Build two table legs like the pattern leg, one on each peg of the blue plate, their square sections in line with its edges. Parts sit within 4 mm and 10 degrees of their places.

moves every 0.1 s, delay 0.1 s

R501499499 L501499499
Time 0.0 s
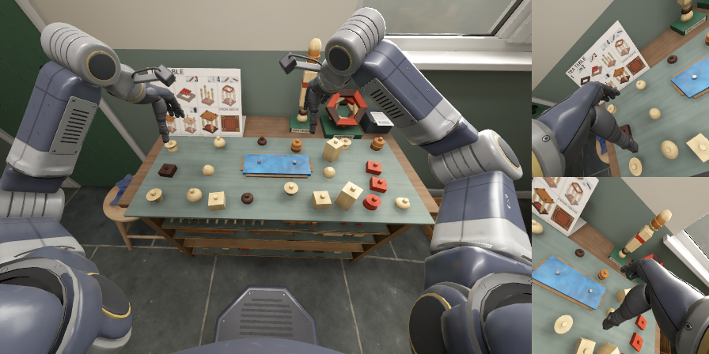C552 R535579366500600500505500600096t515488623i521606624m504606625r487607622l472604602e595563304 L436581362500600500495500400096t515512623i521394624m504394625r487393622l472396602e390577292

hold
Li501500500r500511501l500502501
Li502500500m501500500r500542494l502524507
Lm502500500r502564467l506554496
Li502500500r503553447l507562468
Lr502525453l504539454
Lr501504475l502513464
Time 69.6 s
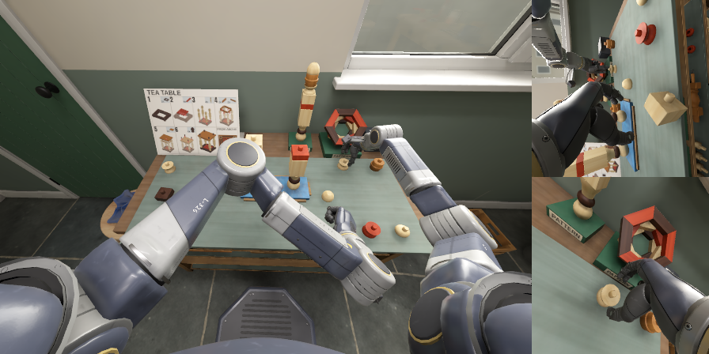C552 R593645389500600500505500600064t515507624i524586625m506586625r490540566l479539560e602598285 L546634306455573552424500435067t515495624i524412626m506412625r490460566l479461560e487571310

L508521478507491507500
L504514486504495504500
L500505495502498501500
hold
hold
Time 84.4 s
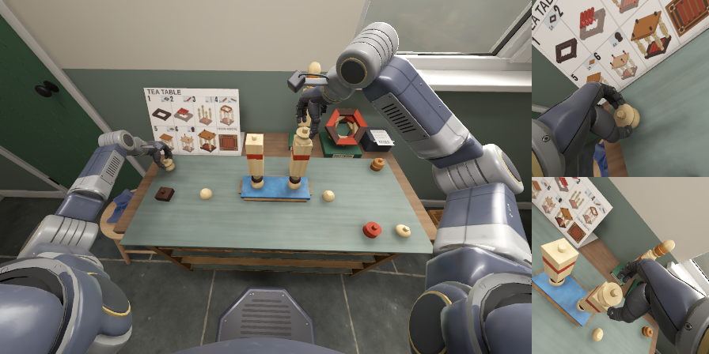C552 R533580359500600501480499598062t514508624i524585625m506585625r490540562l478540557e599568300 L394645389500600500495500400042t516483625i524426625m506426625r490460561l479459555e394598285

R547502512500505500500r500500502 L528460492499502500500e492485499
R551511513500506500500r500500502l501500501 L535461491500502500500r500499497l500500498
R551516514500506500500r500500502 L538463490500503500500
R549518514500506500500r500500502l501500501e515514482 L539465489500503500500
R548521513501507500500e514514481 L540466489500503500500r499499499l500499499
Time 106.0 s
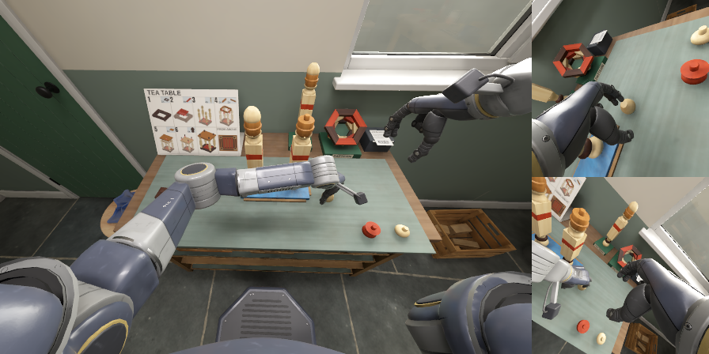C552 R578570326500600500491500600067t515506624i524588626m506588625r490540566l478539560e626564255 L559640338499600499428498430062t515492624i524415625m506415625r490460566l478461560e462591315

L510517519e514503495
L503510511501501499500e507502497
hold
hold
hold
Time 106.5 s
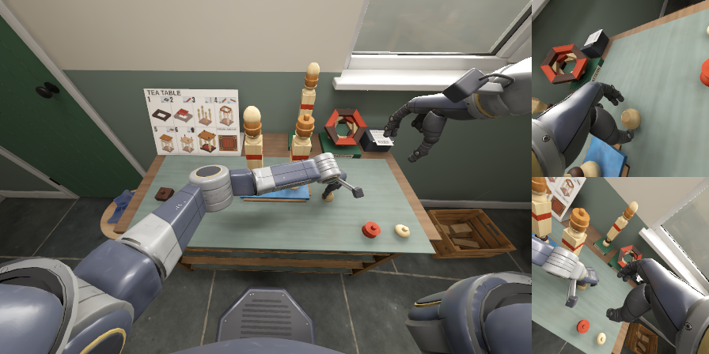C552 R578570326500600500491500600067t515506624i524588626m506588625r490540566l478539560e626564255 L565648347499600500425499433062t515492624i524415625m506415625r490460566l478461560e468592313

hold
hold
hold
R498500500
hold
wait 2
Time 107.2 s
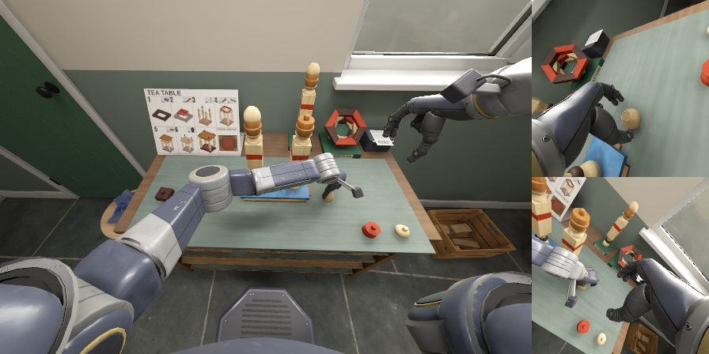C552 R578570326500600500491500600067t515506624i524588626m506588625r490540566l478539560e626564255 L565648347500600500426500433062t515492624i524415625m506415625r490460566l478461560e468592313

L498505499
L498511499t500495500i499504500m500504500
L499513499i500505500m500505500
L499512499500500499500t500495500i500505500m500505500
L499510499t500495500i500505500m500505500
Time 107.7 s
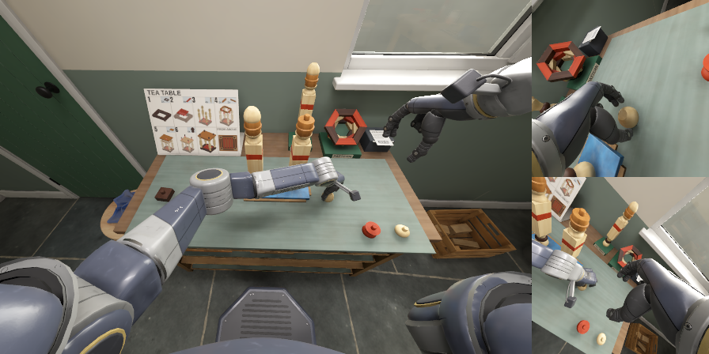C552 R578570326500600500491500600067t515506624i524588626m506588625r490540566l478539560e626564255 L565652347500600500426500433054t515488624i524419625m506419625r490460566l478461560e468593312

L499508499t500496500i500505500m500505500
L499505499t500496500i500505500m500505500
L499503499t500496500i500505500m500505500
Lt500496500i500505500m500505500
Lt500501500i500501500m500505500
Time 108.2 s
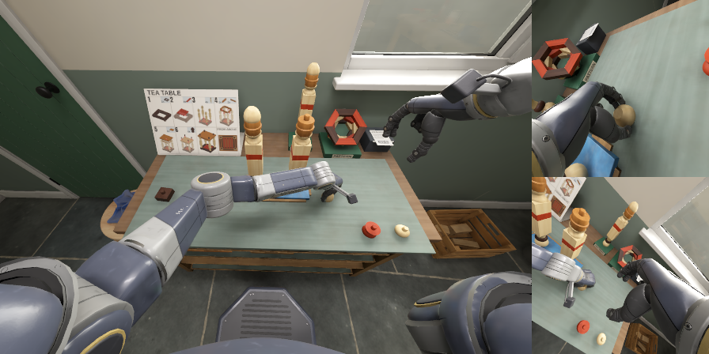C552 R578570326500600500491500600067t515506624i524588626m506588625r490540566l478539560e626564255 L565656347500600500426500433042t515483624i524426626m506426625r490460566l478461560e469596311

Lt501491499i499504499m500503499r500500499l501500499
Lt501481496i499508498m500507497r500500497l501500497
Lt502472493i499512497m499510496
Lr500500497
Lt502474493i498514497m500513496r500500497l500500498
L499498499l501500498
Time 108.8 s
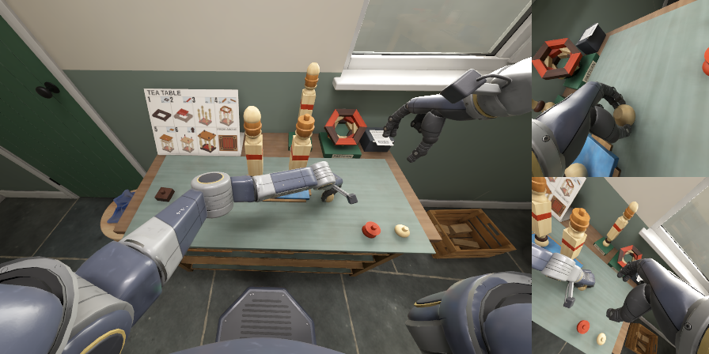C552 R578570326500600500491500600067t515506624i524588626m506588625r490540566l478539560e626564255 L565656347500600500426500433038t515481624i524427625m506427625r490460563l479461557e469596311

L499490499r500500497l501499498
L498479499r500500497l500499498
L496467496e494486508
L493458493r500499497l500500498e490483510
L487454489e486484510
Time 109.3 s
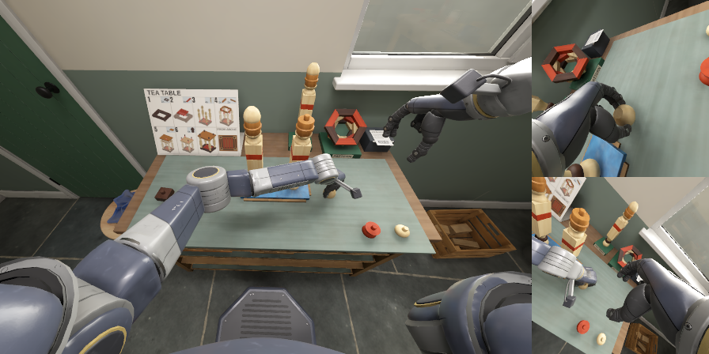C552 R578571326500600500491500600067t515506624i524588626m506588625r490540566l478539560e626564255 L564645346500600500426500433038t515481624i524427625m506428625r490460559l479460554e467593313

L482453485l500499498e482486509
L478453482e480485509
L475455480r499499499e480484508
L473457479e480486506
L472458479e480485505
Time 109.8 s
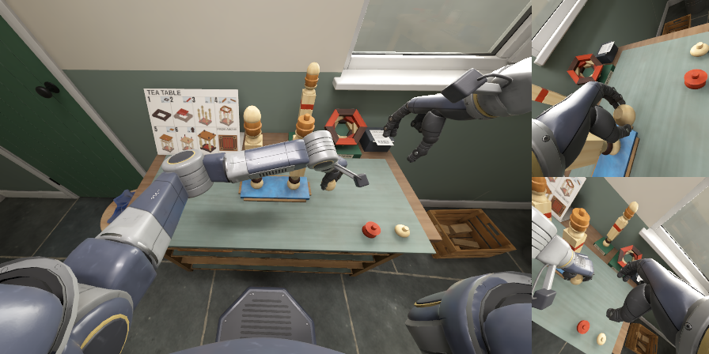C552 R578570326500600500490500600067t515506624i524588626m506588625r490540566l478539560e626564255 L553620338501600500426501433038t515481624i524427625m507428625r490459557l478459552e456584319

L471458481r500498499l500499499e481483505
L470457482e482482504
L470456485e483481503
L471455489e485480502
L472454496e485478502
